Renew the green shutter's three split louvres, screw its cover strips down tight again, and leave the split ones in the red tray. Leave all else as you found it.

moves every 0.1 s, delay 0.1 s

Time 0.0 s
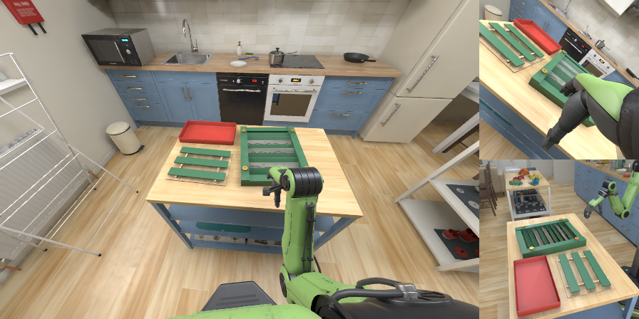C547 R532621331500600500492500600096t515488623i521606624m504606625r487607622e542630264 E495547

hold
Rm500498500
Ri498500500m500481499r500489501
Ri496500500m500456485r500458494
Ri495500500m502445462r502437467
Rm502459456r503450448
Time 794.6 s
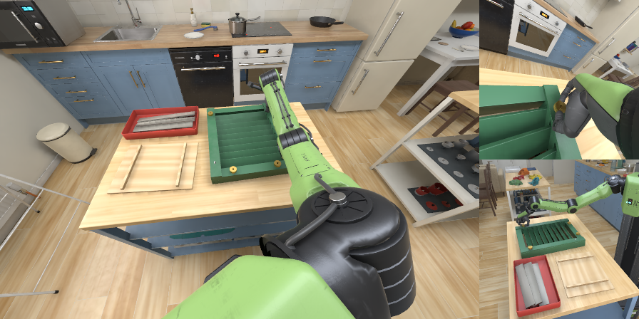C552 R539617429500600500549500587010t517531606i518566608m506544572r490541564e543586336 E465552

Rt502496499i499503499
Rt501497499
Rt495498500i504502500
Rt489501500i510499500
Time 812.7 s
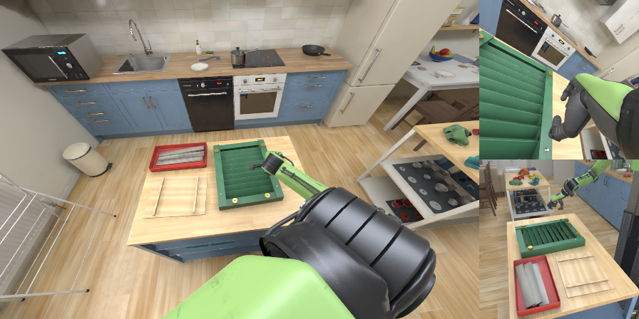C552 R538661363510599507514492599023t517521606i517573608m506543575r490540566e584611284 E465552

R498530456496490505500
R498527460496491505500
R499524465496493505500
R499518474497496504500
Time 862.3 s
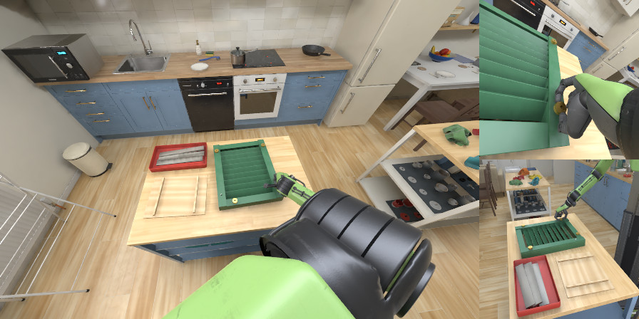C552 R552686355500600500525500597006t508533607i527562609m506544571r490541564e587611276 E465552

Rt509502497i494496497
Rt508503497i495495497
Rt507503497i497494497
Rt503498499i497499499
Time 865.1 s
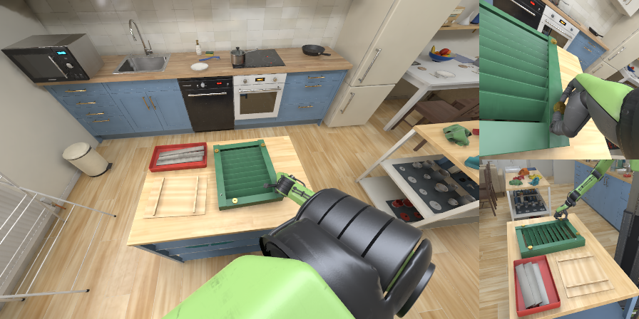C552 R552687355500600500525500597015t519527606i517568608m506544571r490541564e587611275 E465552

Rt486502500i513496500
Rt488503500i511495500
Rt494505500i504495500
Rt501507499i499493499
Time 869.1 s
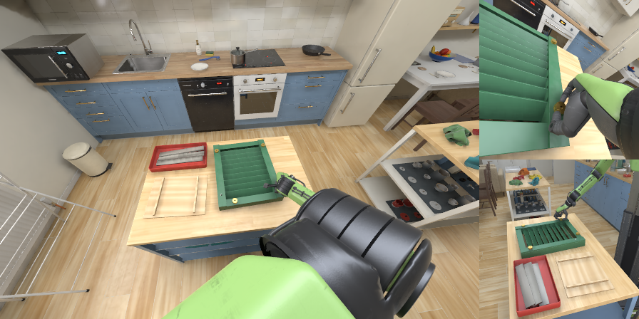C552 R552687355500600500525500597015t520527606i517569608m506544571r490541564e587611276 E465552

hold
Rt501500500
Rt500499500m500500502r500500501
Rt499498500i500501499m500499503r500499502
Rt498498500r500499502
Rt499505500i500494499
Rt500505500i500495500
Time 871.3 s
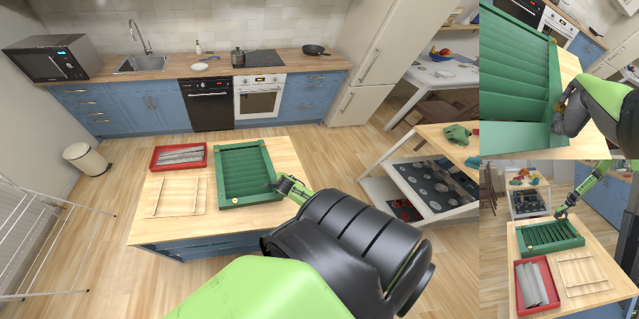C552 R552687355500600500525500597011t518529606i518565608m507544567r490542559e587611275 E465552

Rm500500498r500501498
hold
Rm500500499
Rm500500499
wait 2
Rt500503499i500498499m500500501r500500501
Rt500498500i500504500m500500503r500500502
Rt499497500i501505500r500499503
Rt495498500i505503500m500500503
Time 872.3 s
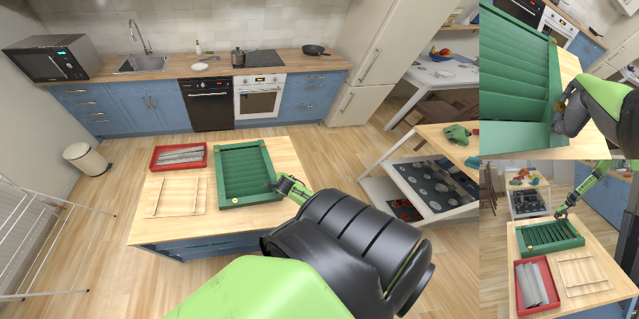C552 R552687355500600500525500597013t518528606i518567608m507544566r490542559e587611275 E465552

Rt490500500i510499500m500500502r500500502
Rt487503500i512496500m500500502r500500502
Rt490504500i508495500m500500502
Rt497505500i503494500
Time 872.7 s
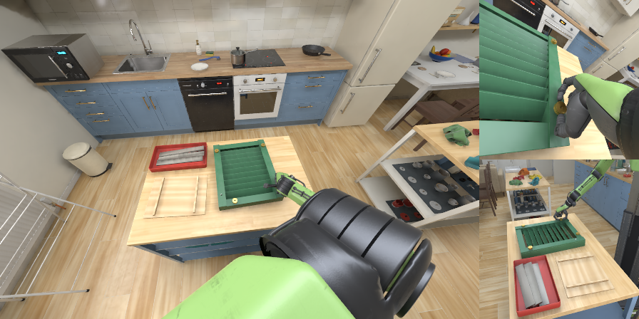C552 R552687355500600500525500597012t506528606i529567608m507544569r490542562e587611275 E465552

Rt502506499i498493499r500500501
Rt505507499i496493498m500500501
Rt505505499
Ri497497499r500500501
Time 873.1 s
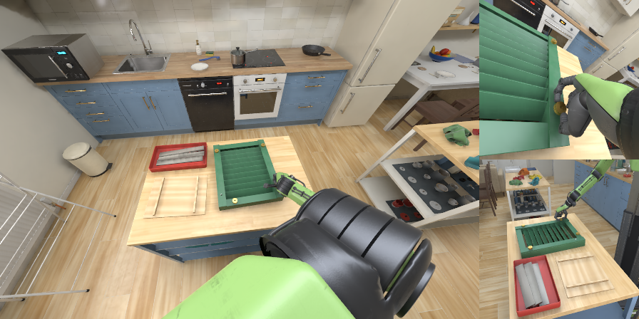C552 R552687355500600500525500597004t506533606i529560607m507544571r490541563e587611276 E465552

Rt505503499i496498499m500500501
Rt507502498i495498498
Rt508502498i494498498
Rt509502498i494497498
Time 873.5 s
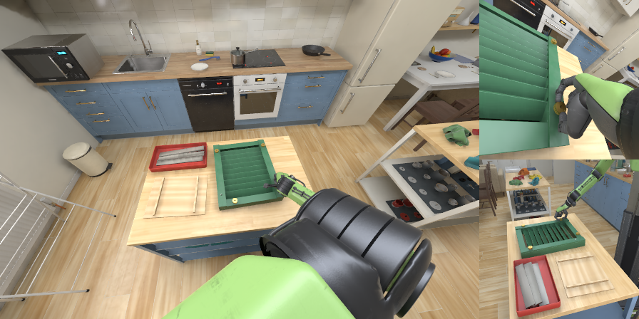C552 R552686355500600500525500597006t509533607i526563608m507544572r490541564e588611276 E465552

Rt508502497i494496497
Rt507502497i495495497
Rt506503497
Rt504498499i499500500
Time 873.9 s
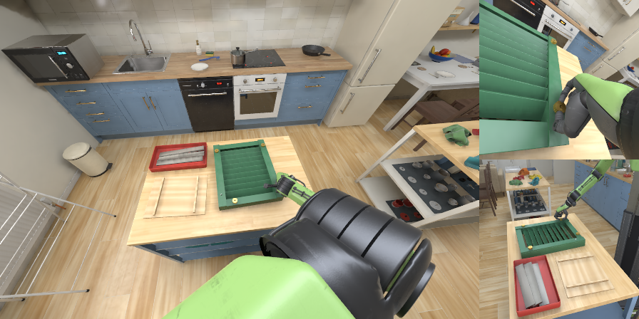C552 R552687355500600500525500597009t517531607i518565608m507544572r490541564e587611276 E465552

Rt503497499i500503500
Rt501497499i499504500
Rt497498500i502503500
Rt491499500i508501500
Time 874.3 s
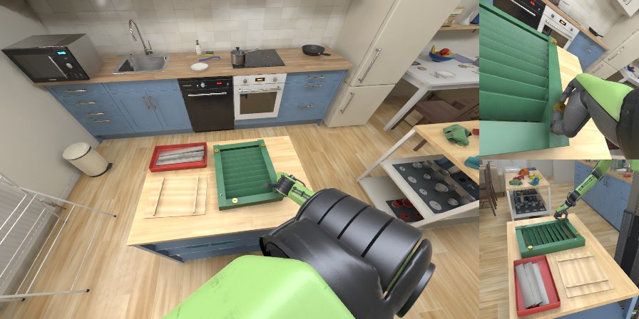C552 R552687355500600500525500597014t520527606i517569608m507544572r490541564e587611275 E465552

Rt486502500i513497500
Rt487503500i512495500
Rt493505500i506494499
Rt500506500i500494499
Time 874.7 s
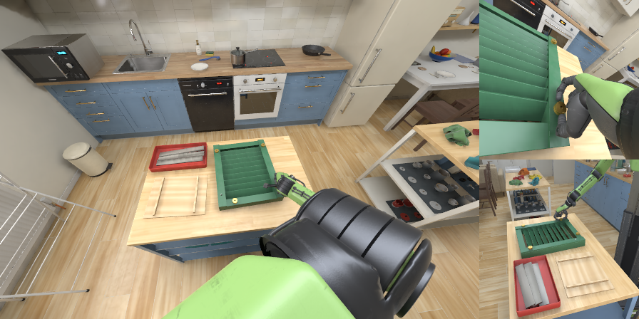C552 R552687355500600500525500597011t505529606i531566608m507544572r490541564e587611276 E465552

Rt504507499i496493498
Rt505506499
Ri497496499
Rt505503499i496497499
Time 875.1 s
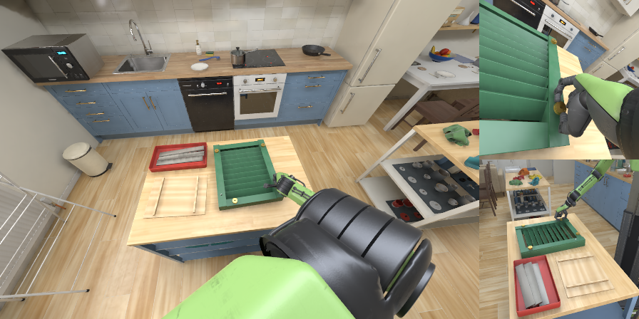C552 R552687355500600500525500597004t506534606i529561607m507544572r490541564e587611276 E465552

Rt506502498i495498498
Rt508502498i495498498
Rt508502498i494497498
Rt508502498i494496498
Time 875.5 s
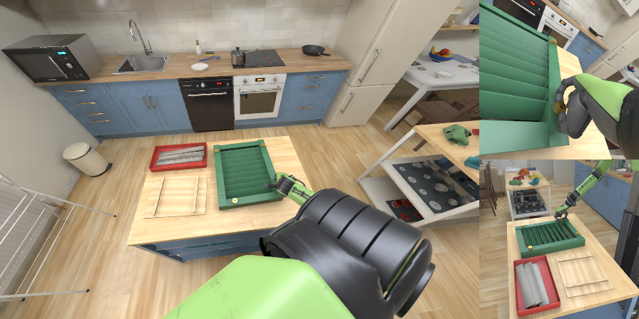C552 R552686355500600500525500597007t510533607i525564608m507544572r490541564e588611276 E465552

Rt508502497i494495497
Rt507503497i497495498
Rt504498499i498500500
Rt503498499i499502500
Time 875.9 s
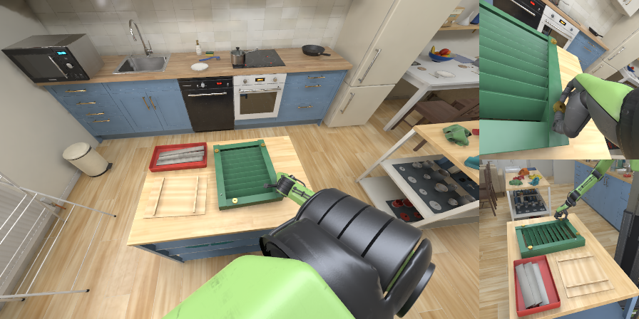C552 R552687355500600500525500597010t518530607i518565608m507544572r490541564e587611276 E465552

Rt502497499i499504500
Rt499497499i500504499
Rt494499500i506502500
Rt487501500i511498500
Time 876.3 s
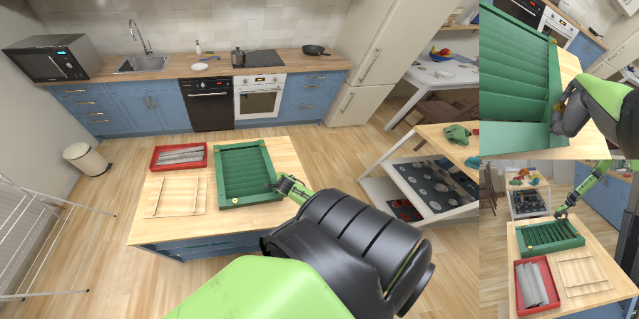C552 R552687355500600500525500597015t519527606i517569608m507544572r490541564e587611275 E465552

Rt486503500i513495500
Rt490504500i508495500
Rt497505500i502494499
Rt503507499i498493498
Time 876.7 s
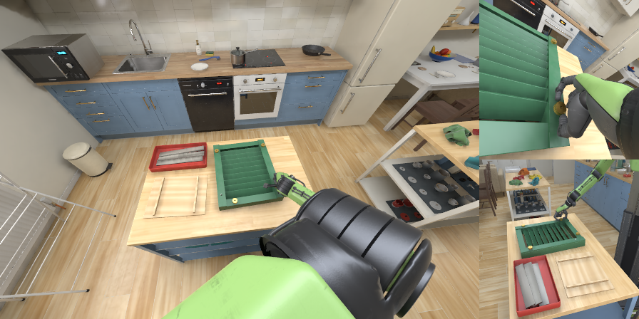C552 R552687355500600500525500597010t504530606i531565608m507544572r490541564e587611275 E465552

Rt505507499i496493498
Rt505505499
Rt505503499i497497499
Rt506502499i496498499
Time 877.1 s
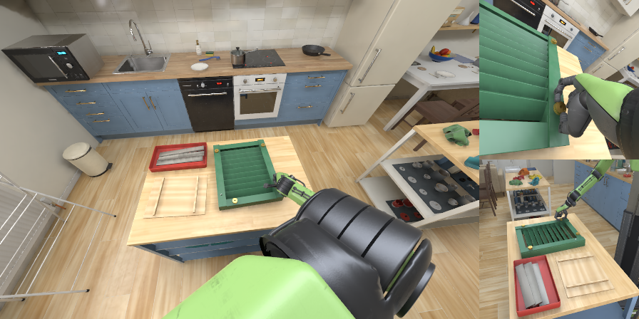C552 R552687355500600500525500597004t506534606i529560607m507544572r490541564e587611276 E465552

Rt507502498i495498498
Rt508502498i494498498
Rt508502498i493497498
Rt508502498i494496498
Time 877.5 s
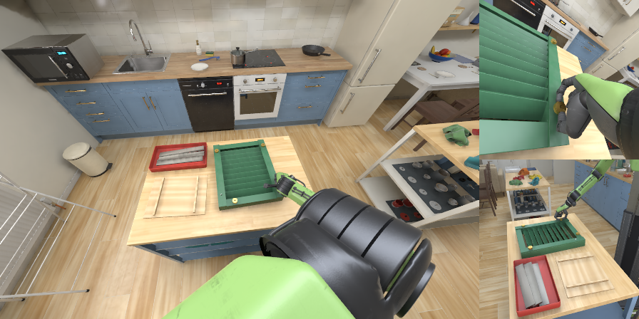C552 R552686355500600500525500597007t511532607i524565608m507544572r490541564e587611276 E465552

Rt507503497i495495498
Rt506503497
Rt504498499i499501500
Rt503497499i500504500
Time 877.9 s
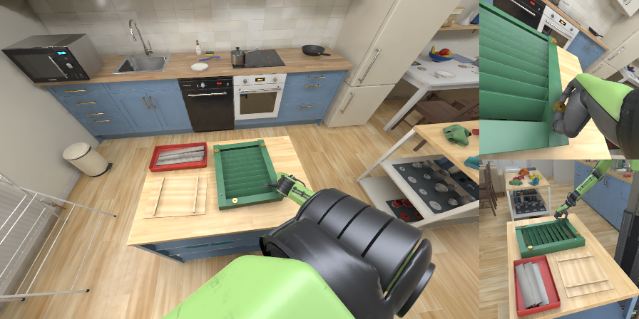C552 R552687355500600500525500597010t518530607i517565608m507544572r490541564e587611276 E465552

Rt501497499
Rt495498500i503503500
Rt489500500i509500500
Rt486502500i513497500
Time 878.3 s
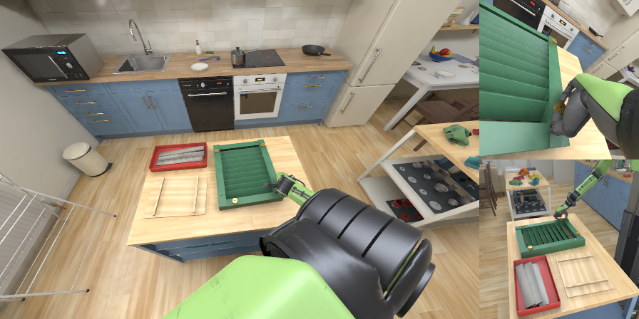C552 R552687355500600500525500597015t517527606i519569608m507544572r490541564e587611275 E465552

Rt488503500i511495500
Rt494505500i504494499
Rt501506499i499493498
Rt505508499i496492498
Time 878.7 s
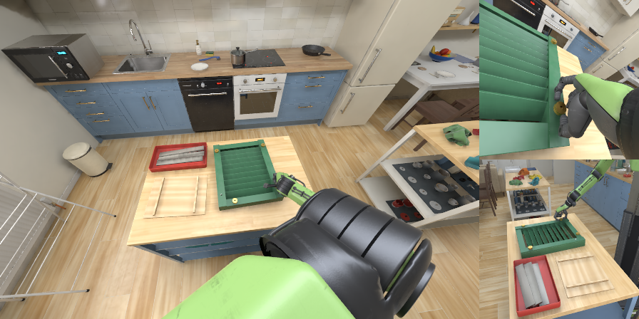C552 R552687355500600500525500597008t504531606i531564608m507544572r490541564e587611275 E465552

Rt505505499i496494499
Rt505504499i497497499
Rt505503499i496498499
Rt506502498i495498498
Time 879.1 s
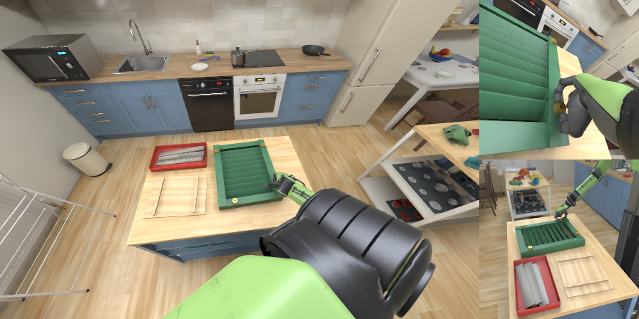C552 R552687355500600500525500597004t506533606i528561608m507544572r490541564e587611276 E465552

Rt508502498i495498498
Rt508502498i494497498
Rt509502498i494496498
Rt508502498i495495498
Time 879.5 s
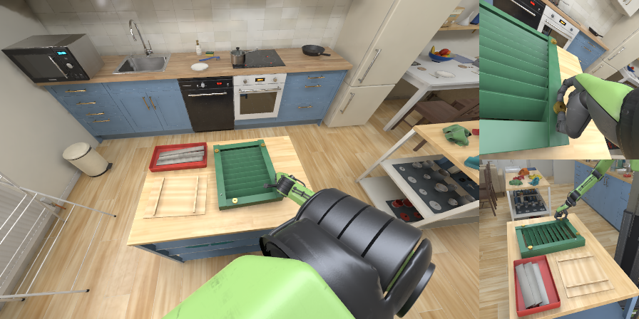C552 R552686355500600500525500597008t512532607i523565608m507544572r490541564e588611276 E465552

Rt507503497i497495498
Rt504498499i498500500
Rt503498499i499503500
Rt501497499i499504500
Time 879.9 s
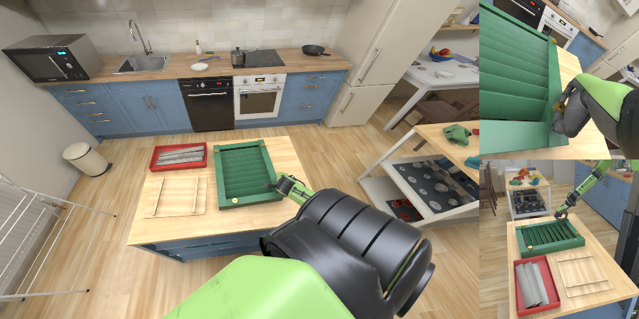C552 R552687355500600500525500597011t519529606i518566608m507544572r490541564e587611276 E465552

Rt498498499i501504499
Rt492499500i507501500
Rt487501500i512498500
Rt486503500i513495500
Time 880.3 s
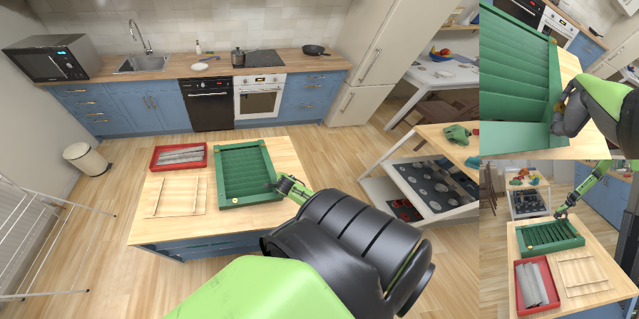C552 R552687355500600500525500597015t514527606i522570608m507544572r490541564e587611276 E465552

Rt491504500i507494499
Rt498506500i501494499
Rt503507499i496493498
Rt505507499i496493499
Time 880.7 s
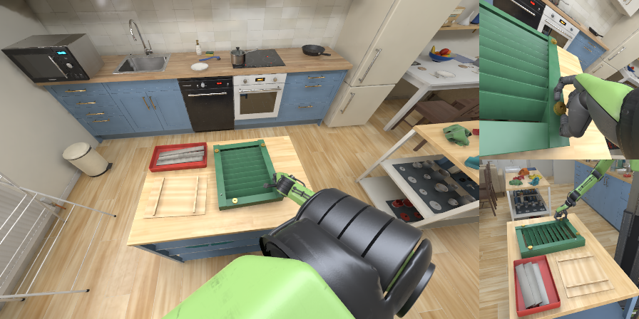C552 R552687355500600500525500597006t504532606i531562607m507544572r490541564e587611275 E465552

Rt505504499i497496499
Rt506503499i497497499
Rt506502498i495498498
Rt507502498i495498498
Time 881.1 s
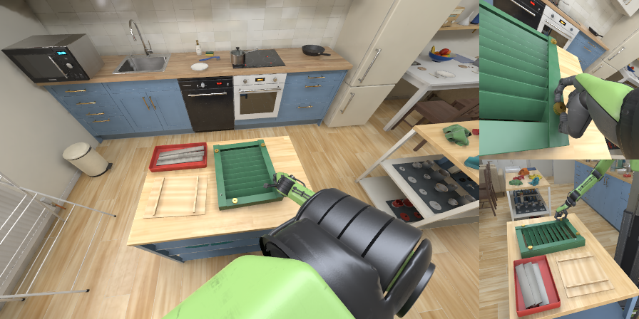C552 R552687355500600500525500597005t507533606i528561608m507544572r490541564e587611276 E465552

Rt508502498i494498498
Rt509502498i494496498
Rt508502498i494496498
Rt507503497i496495498
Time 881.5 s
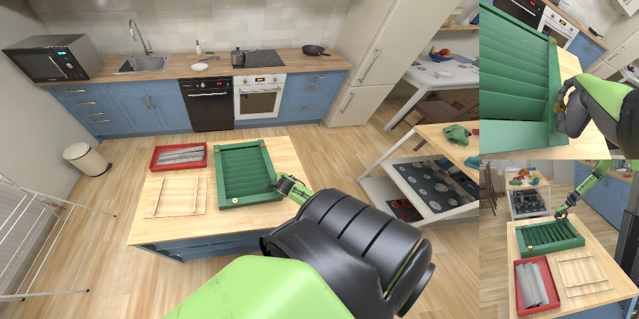C552 R552686355500600500525500597008t514532607i521565608m507544572r490541564e588611276 E465552

hold
Rt503498499i499501500
Rt502497499i499504500
Rt501497499
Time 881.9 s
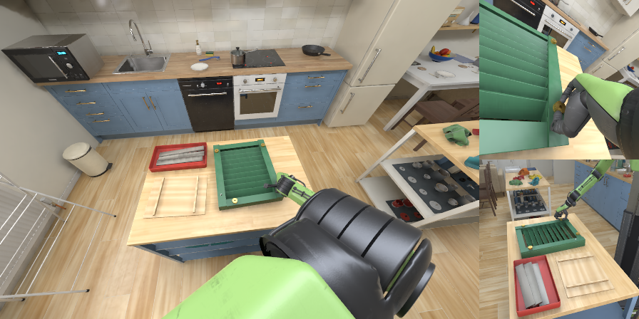C552 R552687355500600500525500597011t519529606i517566608m507544572r490541564e587611276 E465552

Rt495498500i504503500
Rt489500500i510499500
Rt486502500i514496499
Rt489504500i510495500
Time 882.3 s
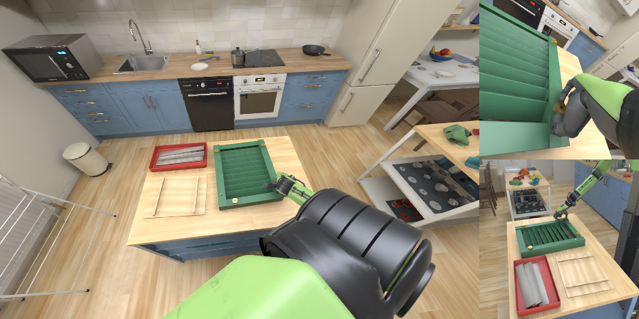C552 R552687355500600500525500597015t511527606i524569608m507544572r490541564e587611276 E465552

Rt496505500i504494499
Rt502507499i498493499
Rt505508499i496493498
Rt505505499
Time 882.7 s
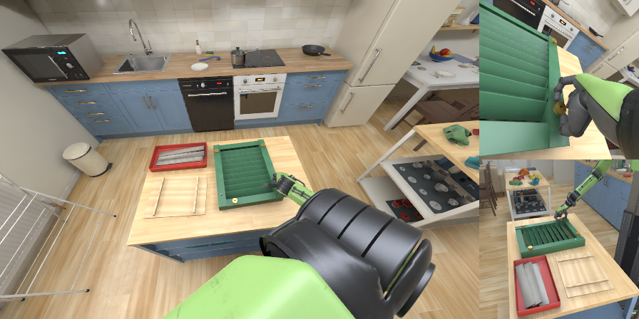C552 R552687355500600500525500597005t505533606i530561607m507544572r490541564e587611275 E465552

Ri497497499
Rt505503499i496497499
Rt507502498i495498498
Rt508502498i494498498
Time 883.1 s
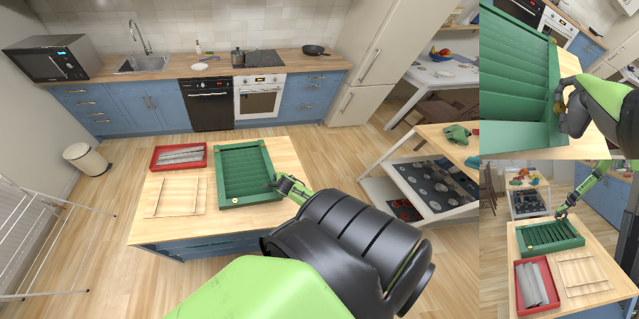C552 R552686355500600500525500597005t507533606i528562608m507544572r490541564e587611276 E465552

Rt509502498i494497498
Rt509502498i494496498
Ri495495497
Rt506503497i497495498
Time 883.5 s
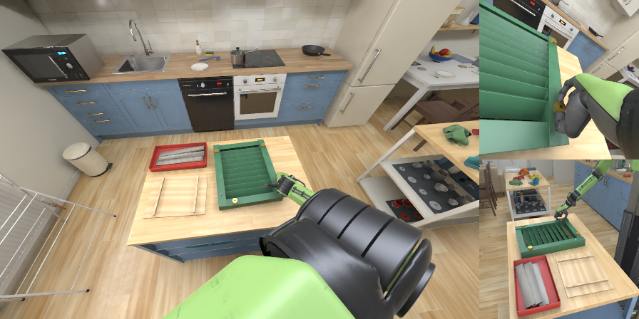C552 R552686355500600500525500597009t515531607i520565608m507544572r490541564e587611276 E465552

Rt503498499i498500500
Rt503497499i499503500
Rt502497499i499504500
Rt497498499i502503499
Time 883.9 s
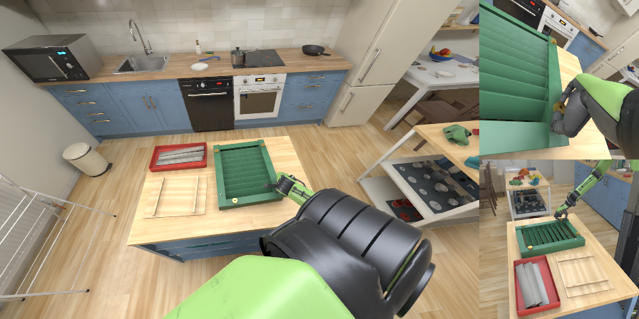C552 R552687355500600500525500597013t519528606i517567608m507544572r490541564e587611275 E465552

Rt491500500i508501500
Rt486502500i513497500
Rt487503500i512495500
Rt493504500i506494499
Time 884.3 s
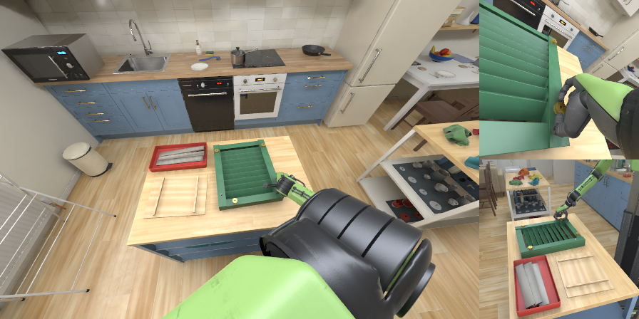C552 R552687355500600500525500597013t508528606i528568608m507544572r490541564e587611276 E465552

Rt500506500i500494499
Rt504507499i496493498
Rt505506499
Ri497497499
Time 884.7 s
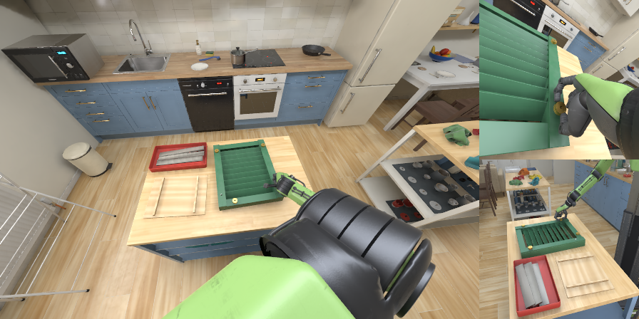C552 R552687355500600500525500597004t506533606i529560607m507544572r490541564e587611276 E465552

Rt505503499i496497499
Rt506502499i495498499
Rt508502498i495498498
Rt508502498i494497498
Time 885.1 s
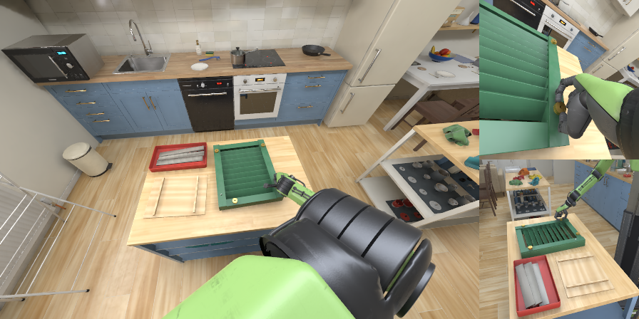C552 R552686355500600500525500597006t508533607i526563608m507544572r490541564e587611276 E465552

Rt508502497i494496497
Rt508502497i495495497
Rt507503497i497495498
Rt504498499i498500500
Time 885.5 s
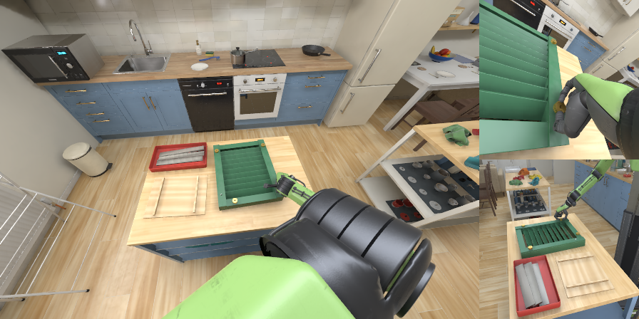C552 R552687355500600500525500597009t516531607i519566608m507544572r490541564e588611276 E465552

Rt503498499i499502500
Rt502497499i499504500
Rt499497500i500504500
Rt493498500i505502500
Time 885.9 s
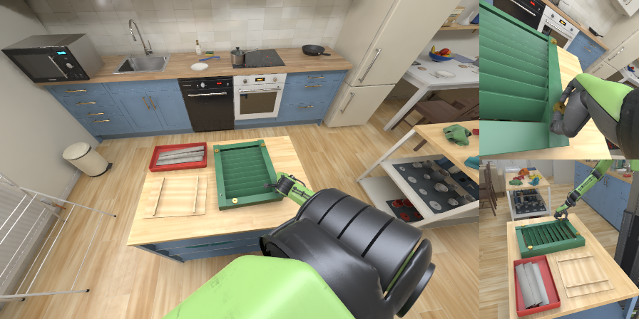C552 R552687355500600500525500597014t520528606i517568608m507544572r490541564e587611275 E465552

Rt488501500i511498500
Rt486503500i513495500
Rt490504500i508494499
Rt497505500i502494499
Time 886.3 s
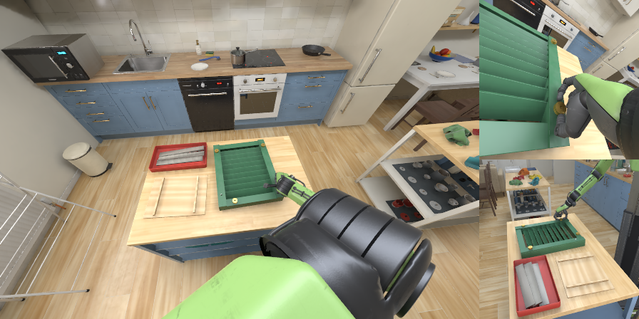C552 R552687355500600500525500597012t506528606i530566608m507544572r490541564e587611276 E465552

Rt503507499i498493498
Rt505508498i496493498
Rt505505499
Rt505503499i497497499
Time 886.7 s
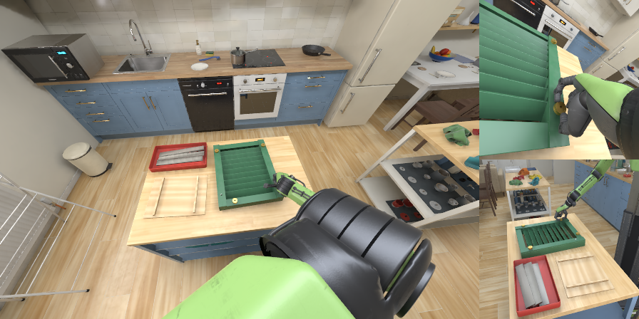C552 R552687355500600500525500597004t506534606i529560607m507544572r490541564e587611276 E465552

Rt506502499i496498499
Rt507502498i495498498
Rt508502498i494498498
Rt508502498i493497498
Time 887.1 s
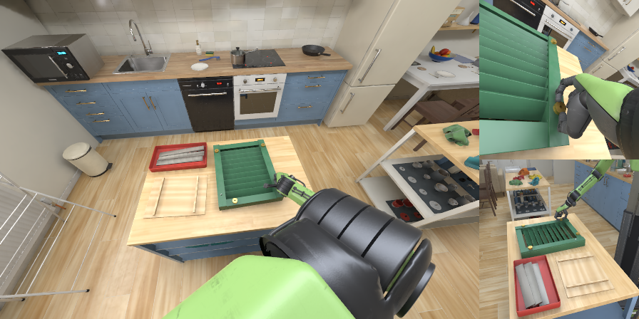C552 R552686355500600500525500597006t509533607i526563608m507544572r490541564e587611276 E465552

Rt508502498i493496498
Rt507502497
Rt506503497
Rt503498499i499501500
